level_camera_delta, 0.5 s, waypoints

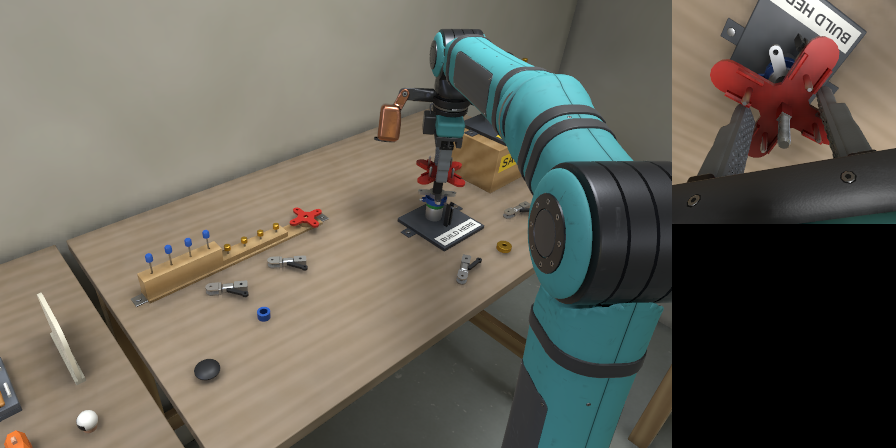R 216 522 912, 0 100 0, -9 0 -100, 52. Camera 1499, 1 59 81, 100 -2 0

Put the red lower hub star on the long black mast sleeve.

R500501499500500500515
